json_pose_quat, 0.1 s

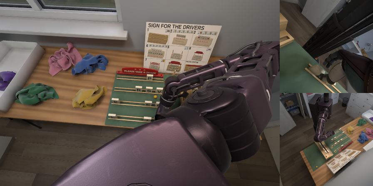R 163 -198 90, 15 8 -99, -78 62 -6, 25, tips 12 21 104, 19 58 105, 5 58 105, -8 34 55, -18 33 50. Base. Head -32 64. Camera 103 -36 656, 37 -23 -90, -53 -85 0
{"arm": {"position": [0.163, -0.198, 0.090], "rotation": [0.085, -0.434, 0.897, 0.005], "gripper": 0.025, "thumb": [0.012, 0.021, 0.104], "index": [0.019, 0.058, 0.105], "middle": [0.005, 0.058, 0.105], "ring": [-0.008, 0.034, 0.055], "little": [-0.018, 0.033, 0.050]}, "base": [0.000, 0.000, 0.000], "head": [-0.558, 1.116]}

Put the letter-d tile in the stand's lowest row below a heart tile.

{"arm": {"position": [0.162, -0.195, 0.089], "rotation": [0.087, -0.442, 0.893, 0.005], "thumb": [0.012, 0.020, 0.104], "middle": [0.005, 0.058, 0.104], "little": [-0.017, 0.033, 0.049]}}
